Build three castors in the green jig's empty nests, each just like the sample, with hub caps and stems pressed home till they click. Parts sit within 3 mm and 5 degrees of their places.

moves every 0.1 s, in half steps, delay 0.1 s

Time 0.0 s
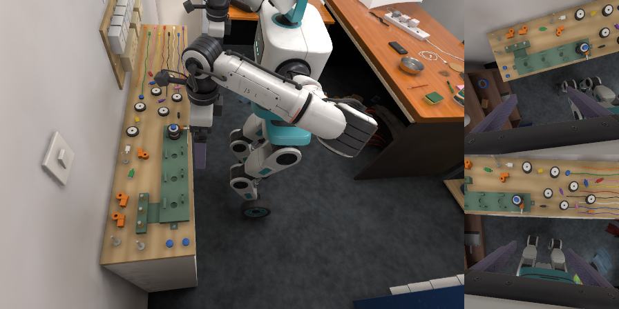C556 R502639436500600500501500600128e494589509 L497638346500600500501500600128e566585320

hold
B500500498
B499500493
B498500486
B498500478
B497500471
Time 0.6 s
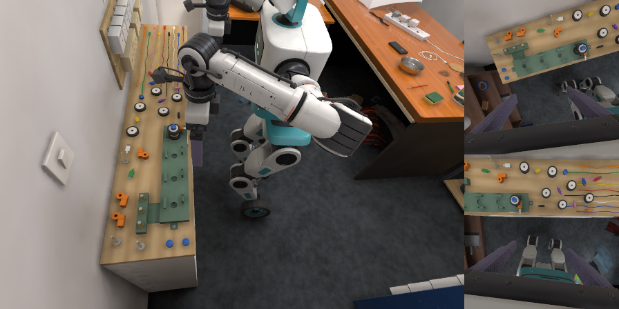C556 R503639438500600500504500600128e496589510 L494638349500600500504500600128e563585321

L498500502 B496500465
B495500458
R500500502 B495500452
R500500502 B494500446
B493501441
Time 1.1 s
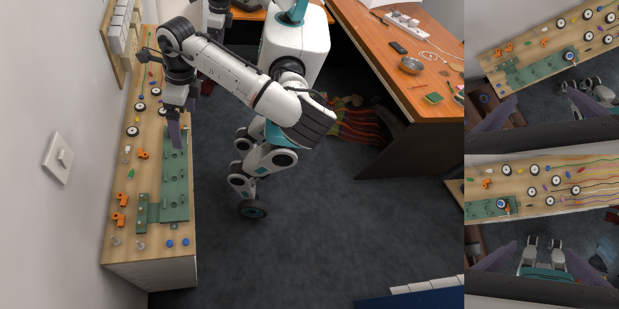C556 R504639450500600500519500598128e507589522 L482638363500600500519500598128e547585324

B492501436
L500500500 B492501431
B492500427
B492500424
L500500502 B492501422
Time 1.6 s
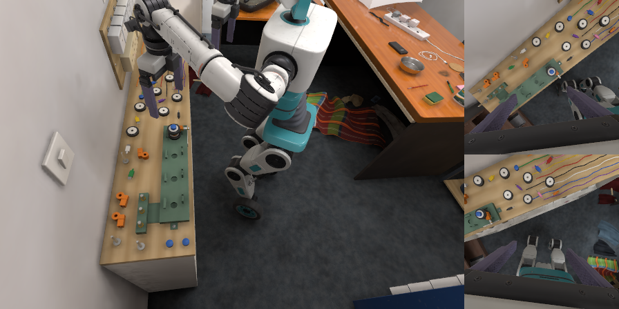C556 R511639468500600500544500590128e531589536 L467638390501600500543500590128e521584335

B491501419
R500500500 B491501417
B490500417
B490500417
B491501417
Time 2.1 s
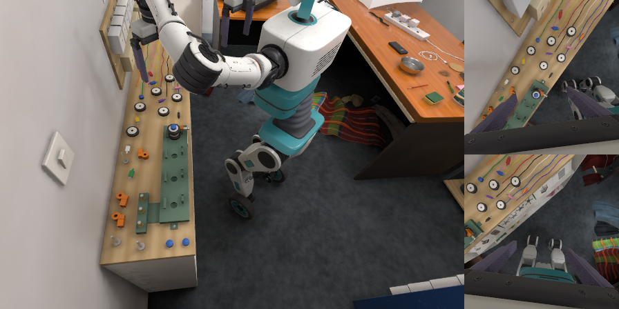C556 R524639487500600500569500572128e565589545 L459638426501600500569500572128e493584357

B491501417
B491501419
B491501421
B492501424
B492500428
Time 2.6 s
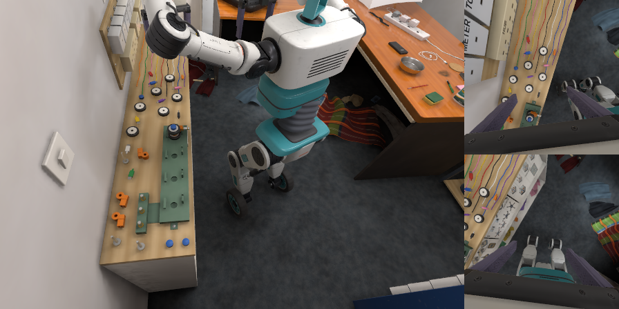C556 R543639500500600500588501548128e599589544 L462638462500600499588500548128e474584387

B492500432
B493500436
B494501440
L498500500 B494501446
B494500452
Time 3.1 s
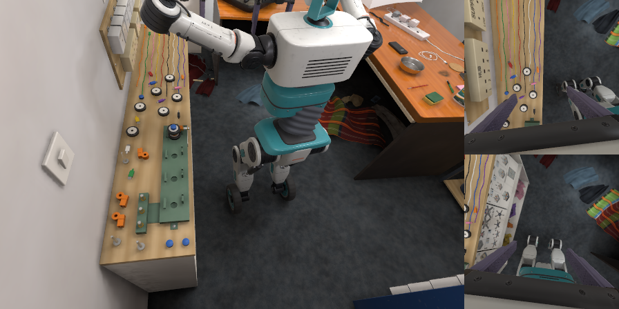C556 R560639507499600500597501525128e627589535 L472638490500600499597500525128e465584414

B495500458
B496500465
R498500500 B497500472
L498500498 B498500478
B498500485
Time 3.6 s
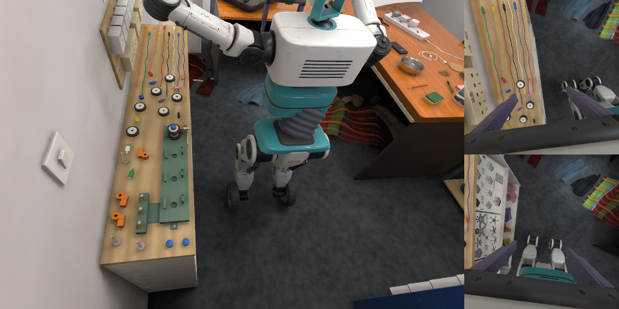C556 R570639508500600500599500511128e641589526 L481638504500600500599500512128e464584431

R498500500 B499500493
B497500501
B489500509
L500500498 B477500517
B465499525
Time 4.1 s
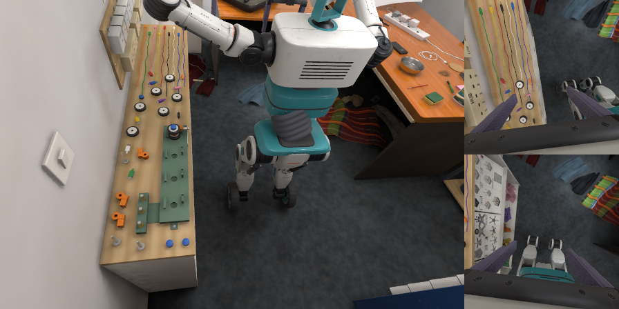C556 R571639506500600500599500511128e643589523 L481638501500600499599500511128e464585431

L498498494 B456499532
B448498538
B441498543
L500500496 B437497547
B435497548
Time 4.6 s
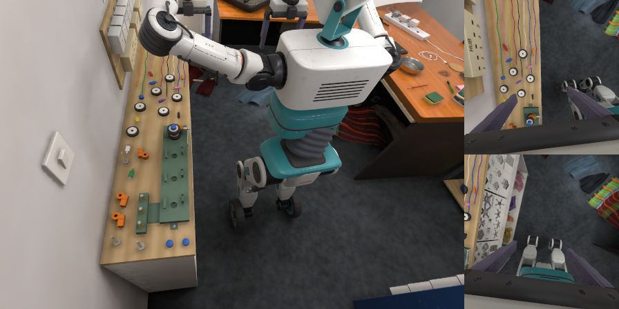C556 R566639475500600500597500525128e635589504 L477638457500600500597500525128e469585390

R500500500 B435497548
B437497547
B441497545
B446498540
B454499534
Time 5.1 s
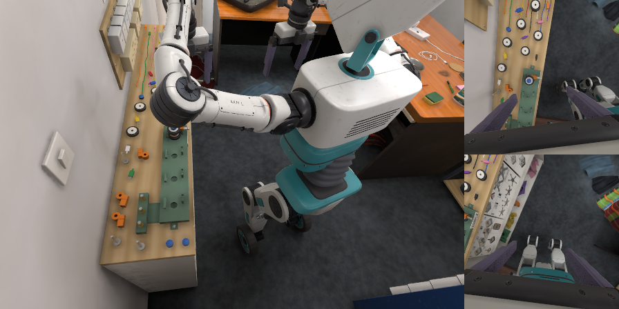C556 R565639435500600500591500541128e628589476 L482638402500600500591500542128e486585334

B463499527
L500500504 B474499520
B485500511
R500502504 L500500506 B496500505
B501500506
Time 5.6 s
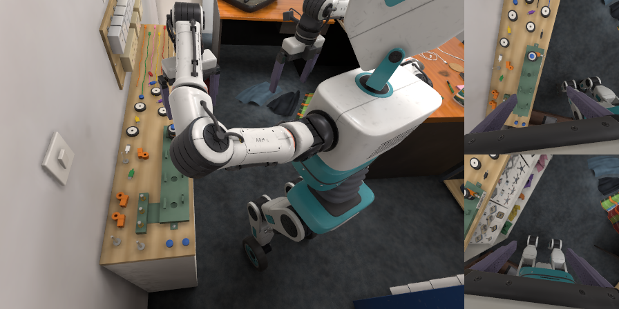C556 R568639418500600500587500548128e627589461 L487637378500600500587500549128e498585306

B503500513
L500500498 B504500521
B505500529
B506501537
L498500498 B507501544
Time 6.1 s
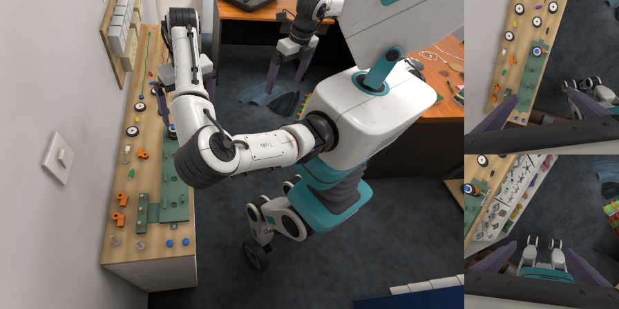C556 R562639416500600500584500555128e620589463 L485638371500600500584500555128e501585301

B508500550
B510500556
R500500500 L502500500 B511501562
B512501567
B512501572
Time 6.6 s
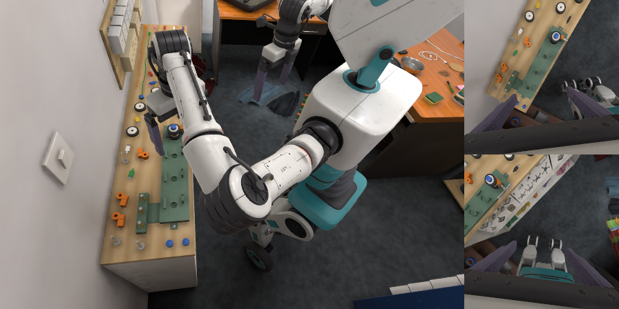C556 R549639408500600500570500571128e597589466 L482638347500600500570500571128e512585283

B513501575
B514501578
B514501581
R500500498 B514501582
L500500498 B514501583
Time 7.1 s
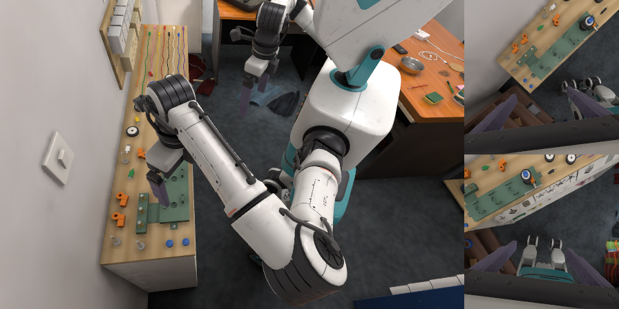C556 R533639392500600500547500588128e563589461 L487638315500600500546500589128e534586262

B514501583
B514501582
B514501580
B514501578
B514501575
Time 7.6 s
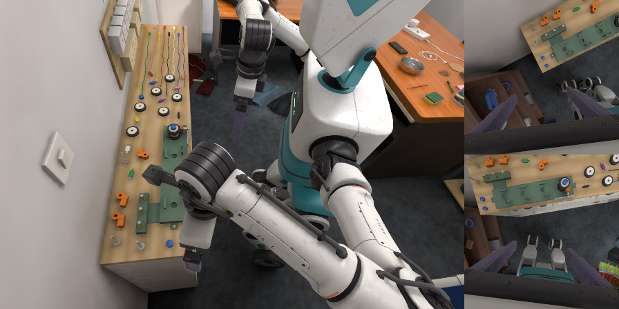C556 R523639371500600500517500598128e529589446 L503638283500600500517500599128e563586247

B513501571
B512501567
B510500562
B509500557
B509500550
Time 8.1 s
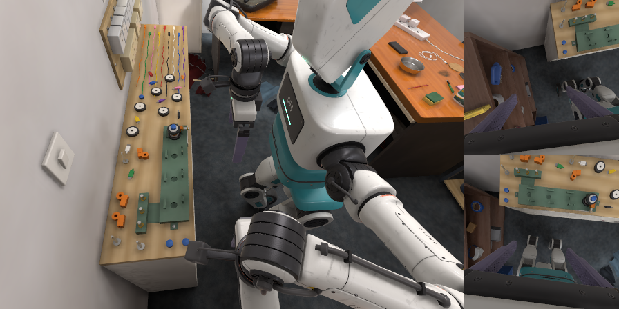C556 R519639352500600500492500600128e506589425 L522638262500600500491500600128e591586242

B508501543
R498500502 L498500502 B507501536
B505500529
B503500522
B502500514
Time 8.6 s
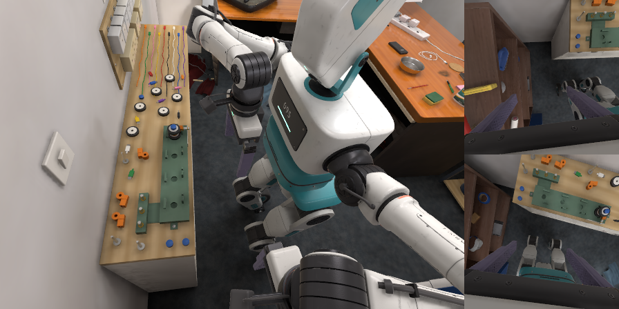C556 R519639341500600500478500597128e495589411 L535638252500600500477500597128e607585243

L498500500
hold
hold
hold
hold
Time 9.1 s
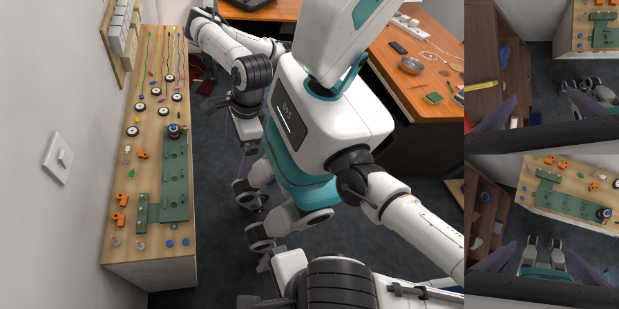C556 R519639340500600500476500597128e493589408 L536637252500600500476500597128e609585244

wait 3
L500500498
L500502496502498502500
L500504494504496504500
L500506490504494504500
L501506488504492506500e514516497
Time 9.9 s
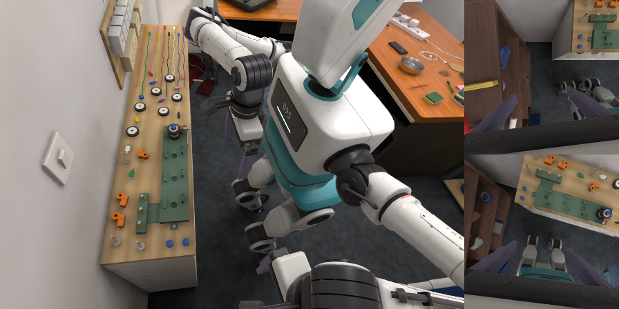C556 R519639340500600500476500597128e493589408 L536638251499600502474498597128e610587243

L501508488506492508500e518524495
L499510488508492508500e516530493
L495514488508490508500
L491516488507490510500
L488518491509492510500e509546486
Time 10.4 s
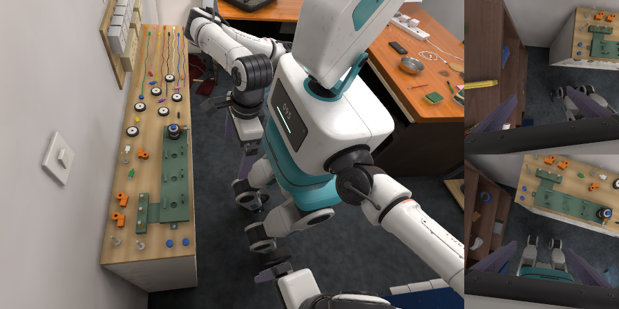C556 R519639340500600500476500597128e493590408 L536641247491599507467490594128e614594241

L484520493511492511500e503548486
L478520497511494511500e497550486
L472520503511496511500e487552485
L466520508509496510500e479552485
L459518514509498510500e477546487
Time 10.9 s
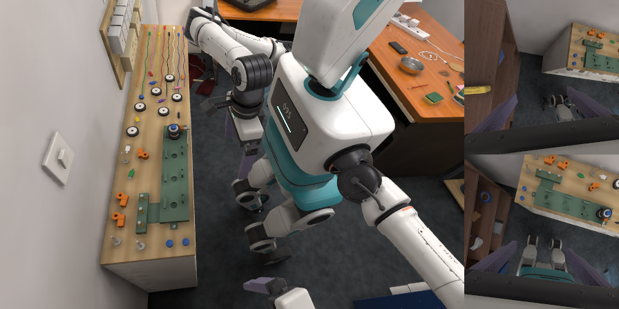C556 R519639340500600500476500597128e493589408 L530646246480597517463477590128e614607237

L453514518507502510500e467542484
L449512524506504508500
L444506529504506508500
Re500500500 L444504533502508508500e448522491
Re500500498 L444498539500510506500e446508493
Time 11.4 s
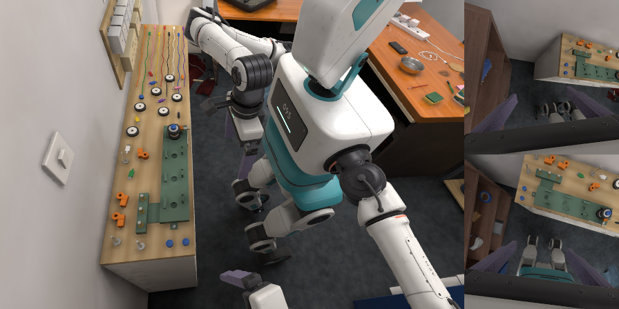C556 R519639340500600500476500597128e493589408 L517649252472593524467468589128e604619234

L442492543498512506500e440502493
Re500500500 L444490543494512504500e438496497
Re500502500 L450486540492512504500e442486501
Re500502500 L452480538488510505500e446478503
L456478534486510505500e452472506
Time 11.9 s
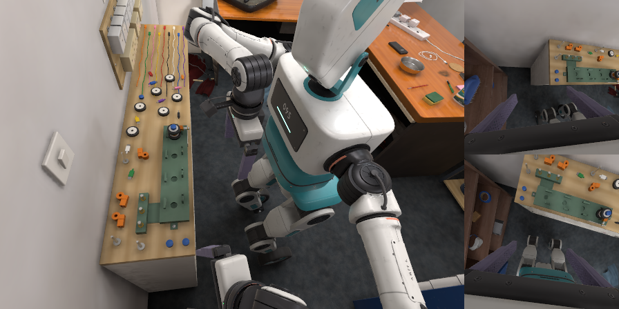C556 R519639340500600500476500597128e493590408 L503647263471593523478470593128e587619233

L460476532484510505500e454468508
L465474526484508503500e455466510
L471474523484506503500e463466510
L475476517484504505500e473464511
L477476513484504505500e479462511
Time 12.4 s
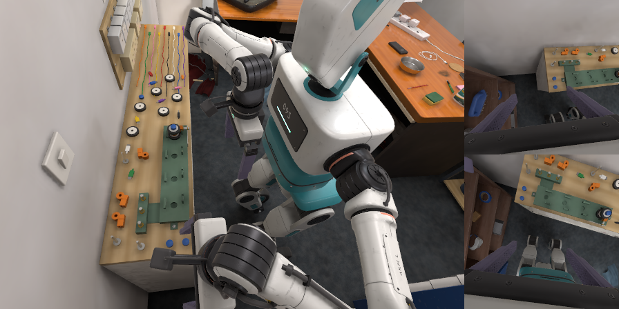C556 R519639340500600500476500597128e493590408 L492641271470595511486484598128e574610235

L482478509486502503500e479464513
L484480507488502503500e483470511
L488482505488502503500e488474509
L492484504490500502500e492478508
L494490500494500502500e494488506
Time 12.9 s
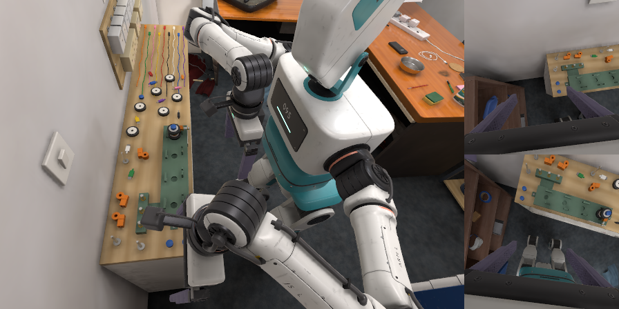C556 R519639340500600500476500597128e493589408 L487635273467594499489497599128e569601238

L496494500e498492504
L498498500498500500500
hold
hold
hold
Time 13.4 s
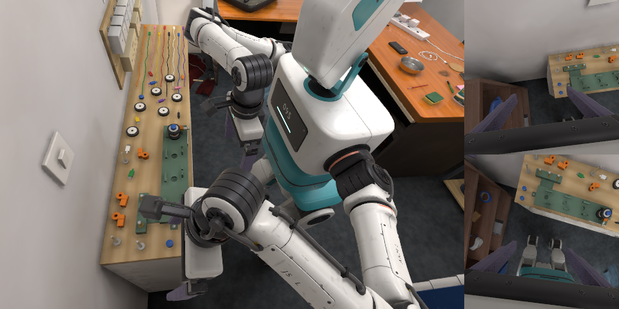C556 R519639340500600500476500597128e493590408 L486634273466594496489500599128e568599239

R469514511500502504460e499488524 L482518509500500500460
R437528521500502508460e494490546 L459536520500500498460
R415538528498502508460e485508551 L438550529500500496460
R406542529498504510500 L430558531
R402542531497504512460 L428562533502500498500
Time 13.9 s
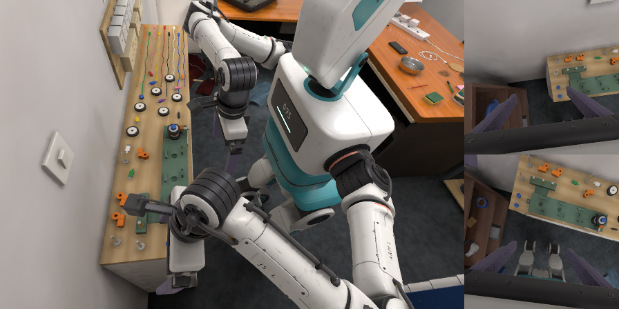C556 R508644343496600499477500597120e492589416 L479640277468595496489500599128e561599242

R404542531497504512460 L430562533502500498460
R402544531499504512460 L428560535500500498460
R402544531499504512466 L428560535500500500460
R402542531497504512500 L428562533500500500460
R404542531497504512500 L428562533500500498460
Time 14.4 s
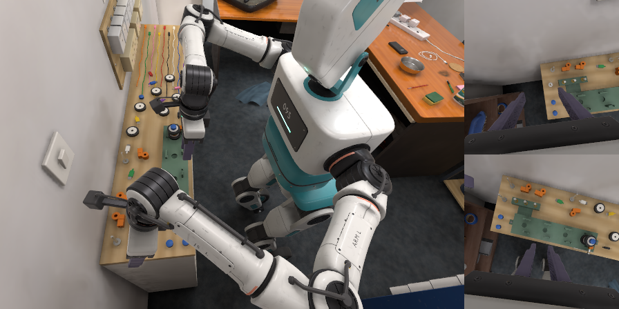C556 R482656352486599498481499598026e488598428 L459657286471596497489500599074e544603251

R404542531497504512500 L428560535500500498474e439520557
R402542531497504512500 L428560533500500498500
R402542531497504512500 L430562531
R402542531499504514500 L437564529500500500500
R402542531499504514500 L457558518
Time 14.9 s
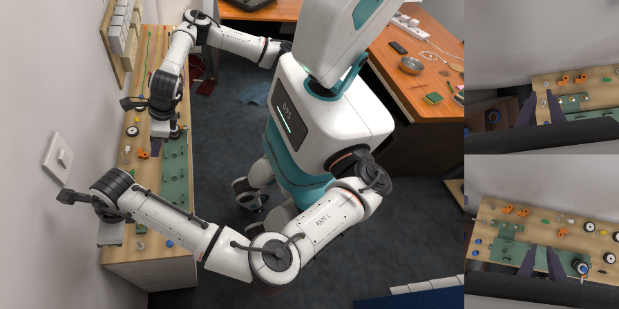C556 R455668361476597496484500599026e486606437 L440674295474597497489500599026e527611268

R404542529497504512500 L480546509
R406540529497504512500 L494526502
R413538528497504512500
R435536521498504510500
R459530512
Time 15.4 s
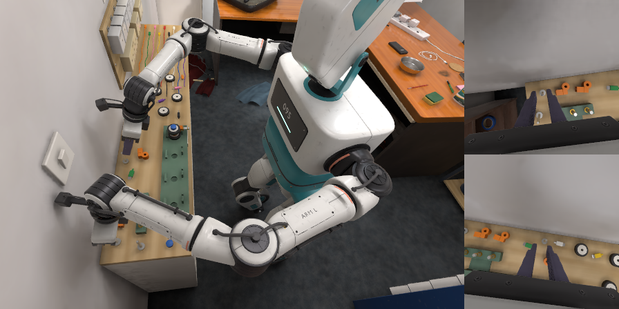C556 R429679369466594496488499599026e485613439 L434684298474596497489500599026e523616274

R482516503
R494504500500500502500
hold
hold
R498514498
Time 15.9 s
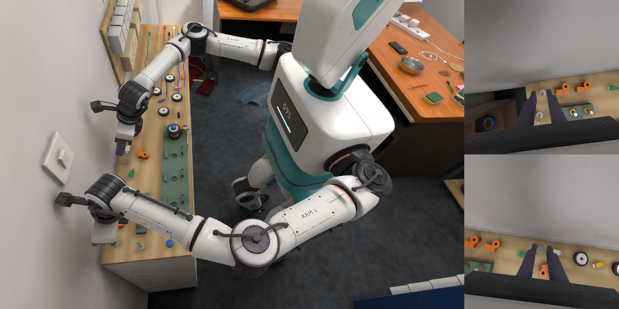C556 R424684371463593496489500599026e485616439 L435684298474596497489500599026e523616274

R496530498
R498538498
R498536500
R500532500
R502528500
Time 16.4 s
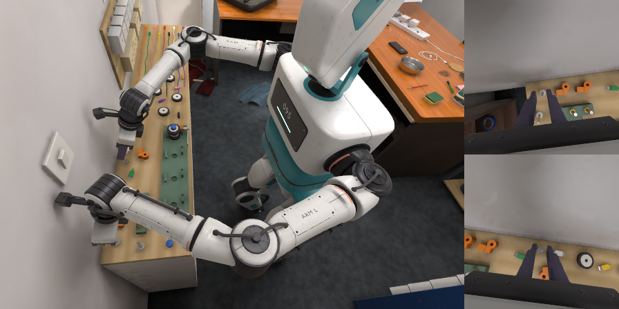C556 R423691371463593496489500599026e485619438 L434684298474596497489500599026e523616274

R500518500
hold
hold
R502498498500500500474
hold
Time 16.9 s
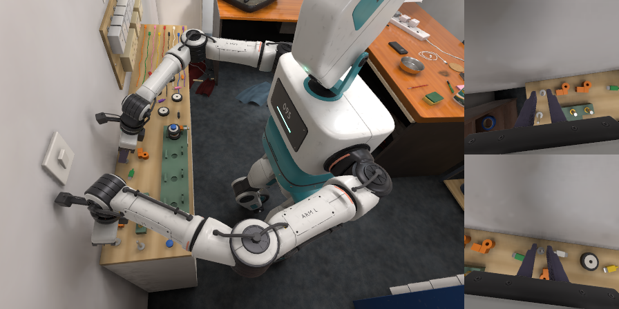C556 R423695371463593496489500599026e485621438 L434684298474596497489500599026e523616274

R500500500
hold
hold
hold
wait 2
R502478500
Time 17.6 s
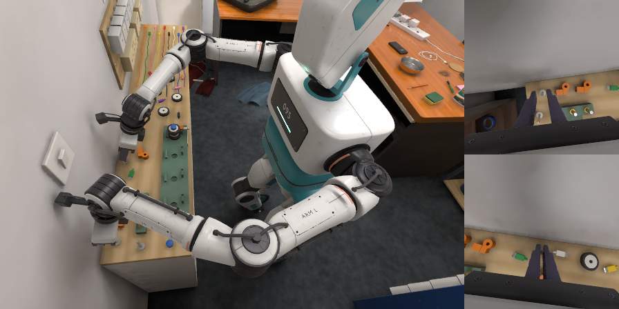C556 R423695370463593496489500599007e485621438 L435684298474596497489500599026e523616274

R510456502
R540450506 L500500500
R572460512
R591476515500500500500
R599488515
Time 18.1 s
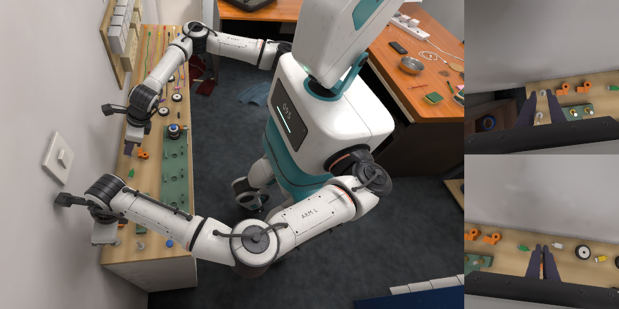C556 R432686372462593496489500599007e486616444 L434684298474596497489500599026e523616274

R601494515
R601496515
R599500515
R593506515
R566520509
